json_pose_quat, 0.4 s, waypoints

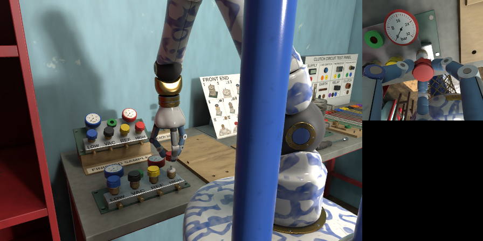R 377 137 93, 1 -2 -100, -53 -85 1, 30, tips 0 -23 146, 21 12 146, -19 11 146. Base. Camera -306 328 407, 91 -30 -29, -31 -95 -1
{"arm": {"position": [0.377, 0.137, 0.093], "rotation": [0.006, 0.961, -0.276, 0.005], "gripper": 0.030, "thumb": [0.000, -0.023, 0.146], "index": [0.021, 0.012, 0.146], "middle": [-0.019, 0.011, 0.146]}, "base": [0.000, 0.000, 0.000]}

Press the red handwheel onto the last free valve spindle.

{"arm": {"position": [0.378, 0.139, 0.081], "rotation": [0.006, 0.961, -0.275, 0.005], "gripper": 0.015, "thumb": [0.000, -0.007, 0.138], "index": [-0.001, -0.001, 0.134], "middle": [0.004, 0.000, 0.134]}}
